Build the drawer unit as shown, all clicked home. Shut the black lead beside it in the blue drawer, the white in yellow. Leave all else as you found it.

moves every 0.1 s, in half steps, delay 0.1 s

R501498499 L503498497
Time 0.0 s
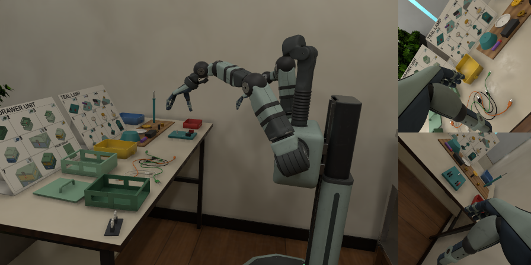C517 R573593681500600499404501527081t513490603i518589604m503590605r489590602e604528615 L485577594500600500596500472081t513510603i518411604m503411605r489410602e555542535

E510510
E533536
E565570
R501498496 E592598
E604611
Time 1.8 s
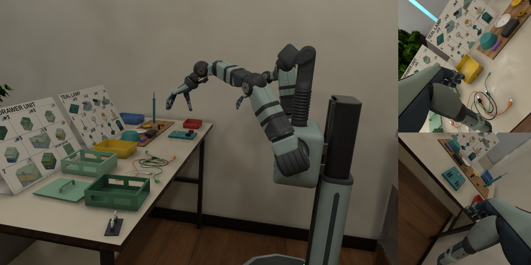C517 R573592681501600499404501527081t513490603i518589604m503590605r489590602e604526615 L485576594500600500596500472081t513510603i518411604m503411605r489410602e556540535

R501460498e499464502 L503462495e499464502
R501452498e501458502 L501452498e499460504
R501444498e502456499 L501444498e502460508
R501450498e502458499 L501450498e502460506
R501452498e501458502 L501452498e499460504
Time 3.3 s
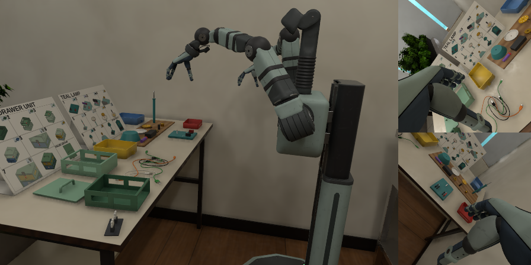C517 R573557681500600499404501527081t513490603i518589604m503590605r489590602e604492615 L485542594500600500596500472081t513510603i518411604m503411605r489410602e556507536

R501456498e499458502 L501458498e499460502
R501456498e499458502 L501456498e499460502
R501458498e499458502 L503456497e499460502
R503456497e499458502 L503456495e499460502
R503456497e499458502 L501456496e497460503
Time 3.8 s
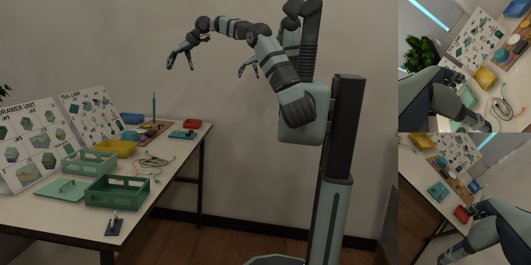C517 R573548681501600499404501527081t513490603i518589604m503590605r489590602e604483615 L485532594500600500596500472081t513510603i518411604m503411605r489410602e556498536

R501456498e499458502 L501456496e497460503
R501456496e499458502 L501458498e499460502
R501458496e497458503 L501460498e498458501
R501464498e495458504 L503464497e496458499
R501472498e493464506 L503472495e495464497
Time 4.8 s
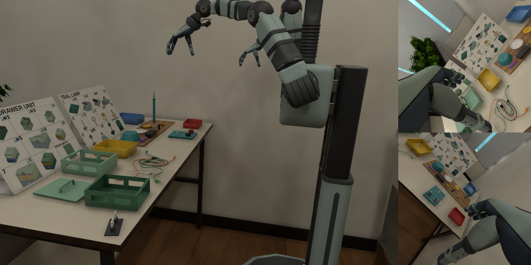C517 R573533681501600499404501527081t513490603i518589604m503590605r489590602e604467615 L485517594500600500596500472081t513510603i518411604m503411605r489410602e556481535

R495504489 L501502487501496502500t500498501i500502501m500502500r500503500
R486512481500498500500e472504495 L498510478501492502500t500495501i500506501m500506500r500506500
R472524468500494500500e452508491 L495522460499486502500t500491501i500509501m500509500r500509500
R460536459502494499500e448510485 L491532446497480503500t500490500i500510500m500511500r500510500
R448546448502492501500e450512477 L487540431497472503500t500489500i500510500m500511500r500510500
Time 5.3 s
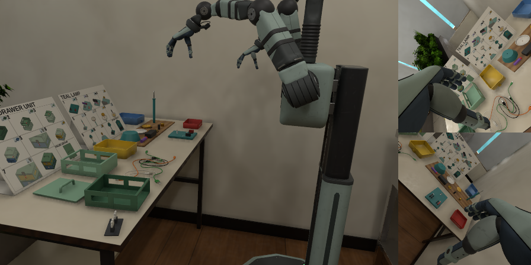C517 R568538676501600499403501524081t513490603i518589604m503590605r489590602e596469613 L484521587498600499598502482069t513502605i518421605m503420605r490419602e555479530

R444552441501492502500 L486548419497466505500t500489500i500510500m500511500r500511500
R441556437500490500500 L486552413495464505500t500489500i500510500m500511500r500511500
R440556440500490500500 L486552411496464507500t500489500i500511500m500511500r500511500
R440556440501490502500 L486554411496462507500t500493500
R442556439501492502500 L486554411495462505500t500492499m500502499r500505500
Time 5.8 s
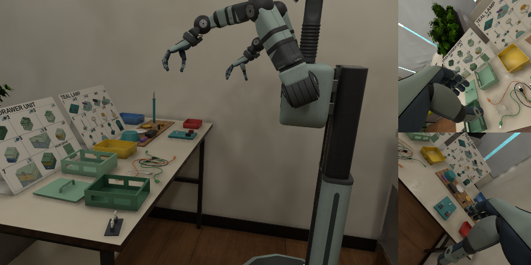C517 R552553661500600500401500516081t513490603i518589604m503590605r489590602e583473605 L479535566494600495599507514037t513486604i518436606m503436605r490435602e552477521

R447550444501492502500 L485554409495462505500t500501500i500501500m500501500r500501500
R456542452500492500500 L483554409495464505500t500499500i500503500m500504500r500503500
R468530465500494500500 L486554411495464505500i500501499m500502500
R481518478 L486554413495462505500t501486497i500508498m500503499
R493508490501498502500 L486554413494462508500t500499500i500501500m500501500r500501500e477518506
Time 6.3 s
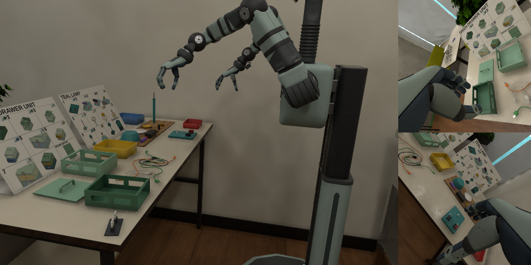C517 R541563651500600500401500510081t513490603i518589604m503590605r489590602e575477600 L475548544492599489590512542032t513484604i518440605m504439605r490439602e547479518

L484554413494462508500t500500501m500500501e475520507
L486552413495464505500t500493499i500504500m500503500e474524509
L484554411495464505500t500501500i500499500m500501500e470528511
L484554411495462505500
L484554411496462507500
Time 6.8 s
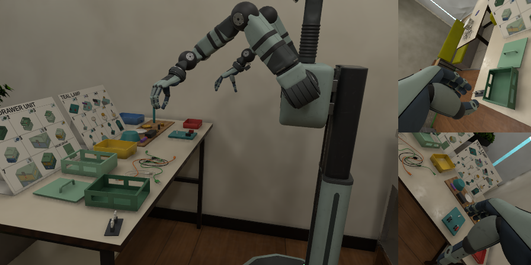C517 R541563650500600500400500510081t513490603i518589604m503590605r489590602e574478600 L470563521491598482570519569023t513477604i518443605m504441605r490440602e540485519

L484554411496464507500e459544501
R501498498 L484554413496464507500e461546509
L486552413495462505500
L484552413495464505500
L485554415496464507500
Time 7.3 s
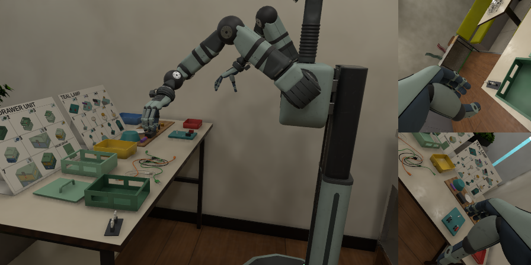C517 R540563650499600500400499510081t513490603i518589604m503590605r489590602e575478600 L465577498493597476541525588028t513481604i518440605m504441605r490440602e530496519

L485550417496466507500
L488542428495470505500
L490534443497476505500
L495524460497482505500
L498516471499488502500
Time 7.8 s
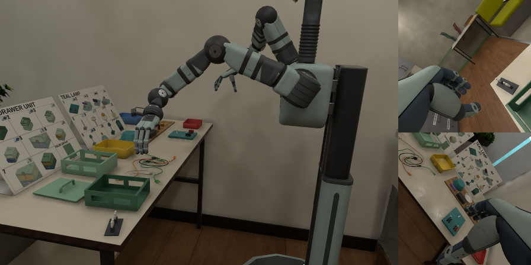C517 R540563650500600500400500510081t513490603i518589604m503590605r489590602e575478600 L460590479496596471514529595028t513481604i518440605m504441605r490440602e519513514

hold
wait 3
L502498499
hold
R504498501 L504498499
hold
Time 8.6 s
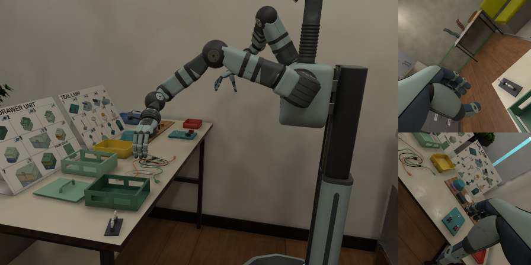C517 R541563650500600500400500510081t513490603i518589604m503590605r489590602e575478600 L460591477496596471512529595028t513481604i518440605m504441605r490440602e518515514

hold
hold
hold
Re509494504
Re523486508
Re530480512
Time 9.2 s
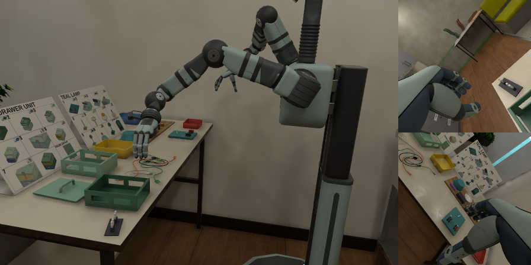C517 R541563650500600500400500510081t513490603i518589604m503590605r489590602e576477600 L460591477496596471512529595028t513481604i518440605m504441605r490440602e518514514

hold
hold
hold
hold
B502499499
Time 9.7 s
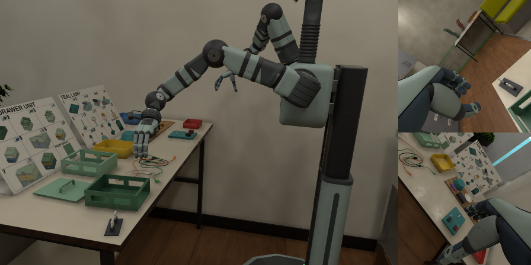C517 R541563650500600500400500510081t513490603i518589604m503590605r489590602e580475602 L460591477496596471512529595028t513481604i518440605m504441605r490440602e518514514

B507497497
B516493493
B524488490
B532484486
B539481483
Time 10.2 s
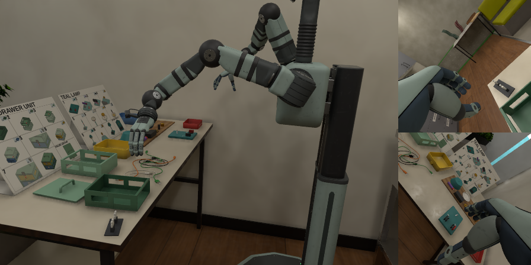C517 R538563655499600501401499511081t513490603i518589604m503590605r489590602e576475607 L455591483495596472513529595028t513481604i518440605m504441605r490440602e513515520

B545479481
B549476479
B551475478
B553474477
B553474477
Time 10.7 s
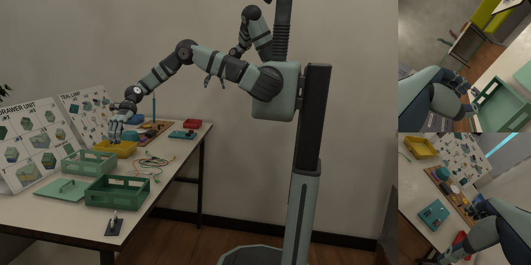C517 R526563678500600500402500519081t513490603i518589604m503590605r489590602e561475627 L431591513494596472520529594028t513481604i518440605m504441605r490440602e492515545

B552474477
B549475479
B546477480
B541480482
B534484485
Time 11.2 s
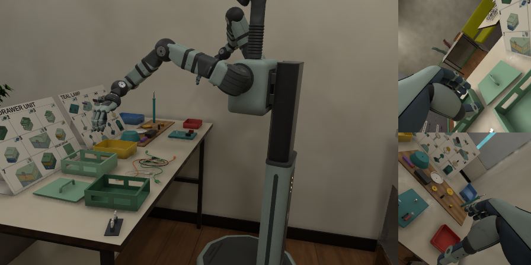C517 R514563709500600500404500527081t513490603i518589604m503590605r489590602e544474656 L405591552491596472528529591028t513481604i518440605m504441605r490440602e467514580

B527487489
B520491492
B511495495
hold
L503498494
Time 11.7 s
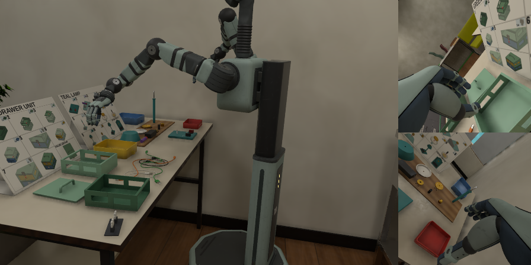C517 R511563720500600500405500530081t513490603i518589604m503590605r489590602e539474664 L396591567490596472531529590028t513481604i518440605m504441605r490440602e461514591

hold
hold
hold
hold
hold
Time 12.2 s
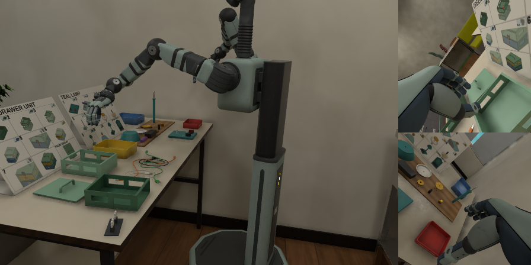C517 R511563719500600500405500530081t513490603i518589604m503590605r489590602e539475664 L396591567490596473531529590028t513481604i518440605m504441605r490440602e461515591

hold
hold
hold
L504524498
L506552499
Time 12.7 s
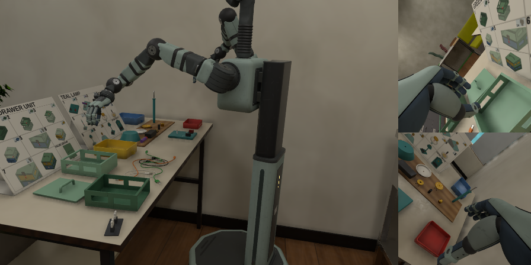C517 R511563719500600500405500530081t513490603i518589604m503590605r489590602e539474664 L396591567490596473531529591028t513481604i518440605m504441605r490440602e460515591

L506580499
L507594496
L507586496
L507564496
L506534499
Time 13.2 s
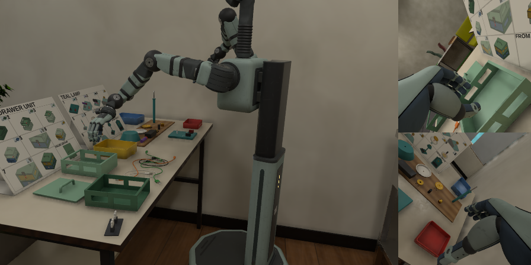C517 R511563719500600500405500530081t513490603i518589604m503590605r489590602e539474664 L398612566491596472531529591028t513481604i518440605m504441605r490440602e457530592

L504512500
hold
hold
L505506504
L506518511
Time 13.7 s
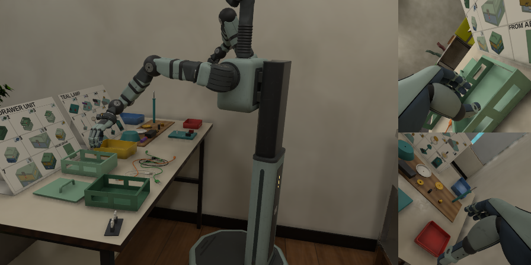C517 R511563719500600500405500530081t513490603i518589604m503590605r489590602e539474664 L398615566490596473531529591028t513481604i518440605m504441605r490440602e457532593

L505532509
L505536504
L504534500
L504526498
L502514499
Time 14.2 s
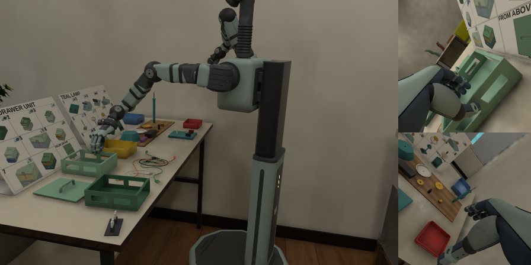C517 R511563719500600500405500530081t513490603i518589604m503590605r489590602e539474664 L399623568491596473531529591028t513481604i518440605m504441605r490440602e457540594

hold
hold
hold
Lt500498500i500502500m500503500r500504500
Lt500496500i500504500m500505500r500505500
Lr500505500
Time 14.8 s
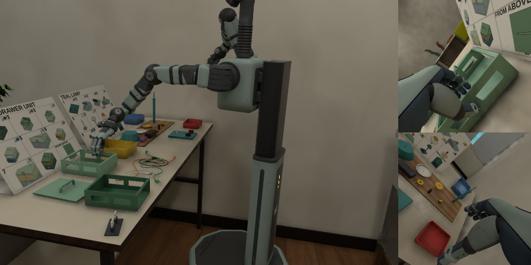C517 R511563719500600500405500530081t513490603i518589604m503590605r489590602e539474664 L399625568491596473531529591024t513479604i518442605m504443605r490443602e457541595

Lt500497500i500504500m500505500r500505500
Lt500497500i500504500m500505500r500505500
Li500504500m500505500r500505500
Lt500497500i500504500m500505500r500505500
Lt500497500i500504500m500505500r500505500
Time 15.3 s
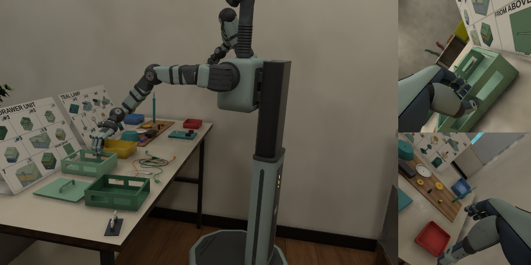C517 R511563719500600500405500530081t513490603i518589604m503590605r489590602e539474664 L399625568491596473531529591014t513475604i518448605m504450605r490449602e457541595

Lt500497500i500504500m500505500r500505500
Lt500497500i500504500m500505500r500505500
Lt499496500i500505500m500505500r500505500
Lt499501500i500505500m500503500
Li500505500
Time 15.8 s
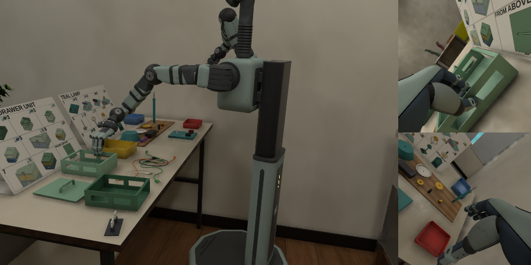C517 R511563719500600500405500530081t513490603i518589604m503590605r489590602e539474664 L399625568491596473531529591003t513472604i518455605m504458606r490457602e457541595

Lt501494499i500503499m500502499r500503500
Lt502480493i499509495m500506497r500500499
Lt504470486i499514492m501509495r500503500
Lt504470484i499516491m501510494r501505497
Li499517491r501506497
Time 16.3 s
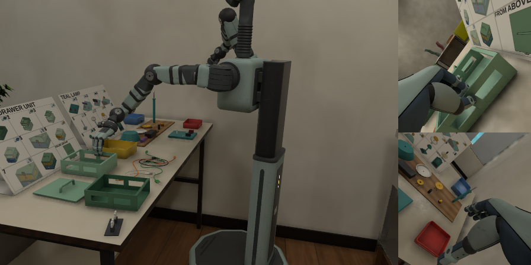C517 R511563719500600500405500530081t513490603i518589604m503590605r489590602e539474664 L399625568491596473531529591000t513467603i516457604m506458605r489459603e457541595

Lt503473486m499511494r501506497
Lr501503498
Lr501503499
L504494498
L504486498
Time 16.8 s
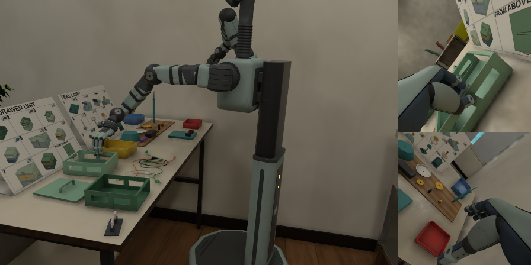C517 R511563719500600500405500530081t513490603i518589604m503590605r489590602e539474664 L399625568491596473531529591000t514467603i518457605m503460605r490461601e457541595

L505472502500502500500
L509458504500504500500
L516444505498508501500
L522434507498514501500
L527436509499522498500t501473485
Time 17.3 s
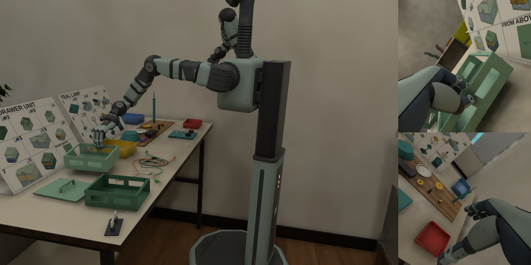C517 R511563719500600500405500530081t513490603i518589604m503590605r489590602e539474664 L400615569489596473535529589000t514467603i518457605m503460605r490461602e457531594

L531444508499528498500
L536458508500532500500
L538472507500536500500
L537480506500538500500
L537482506500538500500
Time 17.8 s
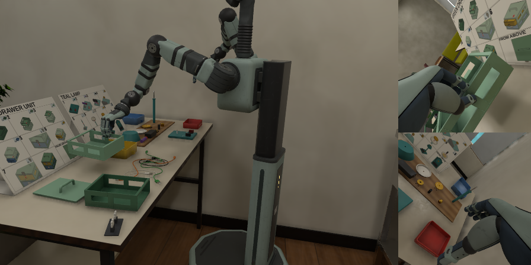C517 R511563719500600500405500530081t513490603i518589604m503590605r489590602e539475664 L409604572482596477559529576000t514467603i518456605m503460605r490461602e461511589

L536482504499538498500
L536484504499540498500t500473486i498518490
L536482504500540500500
L537482506500538500500
L537484506500538500500
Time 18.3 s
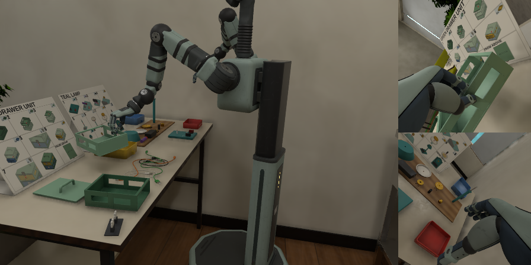C517 R511563719500600500405500530081t513490603i518589604m503590605r489590602e539475664 L417600574475596485582529550000t514467603i518456605m503460605r490461602e466500584

L534484505500540500500
L530486502500540500500
L528488501500538500500
L523492497500538500500
L519496493499540498500
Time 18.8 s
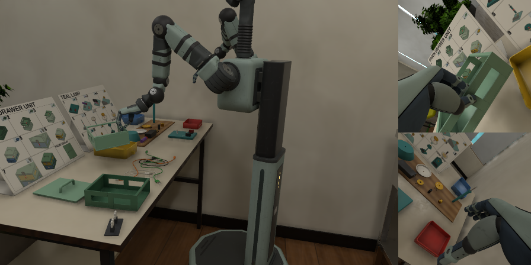C517 R511563719500600500405500530081t513490603i518589604m503590605r489590602e539475664 L425596575472596494594529518000t514467603i517456605m503460605r490461602e468493575

L513500491501538497500t499473486m502510493
L509500491502536499500e524508343
L506500490502536499500e531516369
L506498490500538500500e535524385
L505496493501540502500e535530398
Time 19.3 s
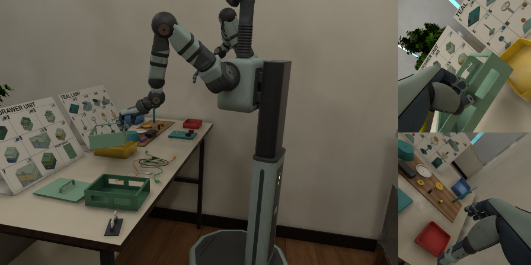C517 R511563719500600500405500530081t513490603i518589604m503590605r489590602e539474664 L427596572472596504595528487000t513467603i517456605m502460605r490461602e473493540

L505496493501542502500e528524432
L504496491501542502500e514508475
L504496491501540502500e501498502
L504498491500540500500e491496518
L503496489500540500500e486498525
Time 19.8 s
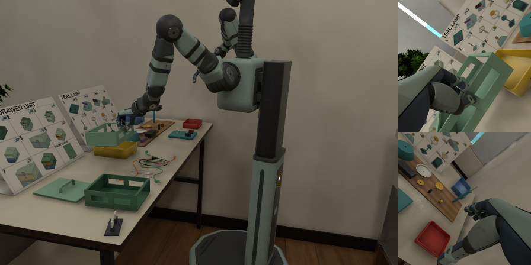C517 R511563719500600500405500530081t513490603i518589604m503590605r489590602e539475664 L428596570475596514584529455000t513467603i517456605m502460605r490461602e479496527

L505496488501540502500e488504515
L505496488501540502500
L506498490502538499500
L505498488502538499500
L506498490500536500500
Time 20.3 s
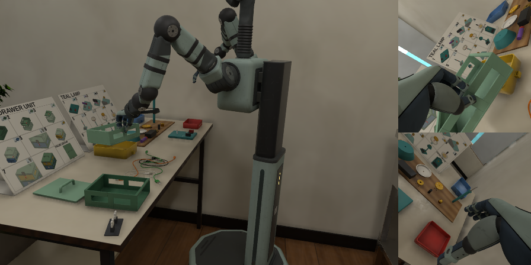C517 R511563719500600500405500530081t513490603i518589604m503590605r489590602e539475664 L429596567482596523560529426000t513467603i517456605m502460605r490461602e476497528

L504498491500532500500t498473486m502511493
L505498493500526500500
L504498495501518502500
L504496498501512502500
Lm501510494
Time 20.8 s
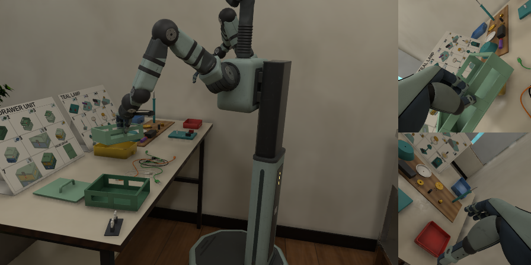C517 R511563719500600500405500530081t513490603i518589604m503590605r489590602e539475664 L429596565487596526543529415000t513467603i517456605m504460605r490461602e475500527

hold
hold
Lm502511492
hold
L504498503
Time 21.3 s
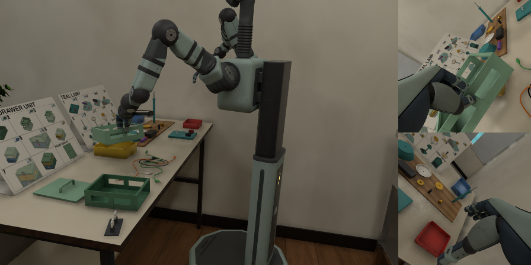C517 R511563719500600500405500530081t513490603i518589604m503590605r489590602e539475664 L429596565487596526543529414000t513467603i517456605m503460605r490461602e475500527

Lm501511493r500502499
hold
hold
B500500501
B501503508
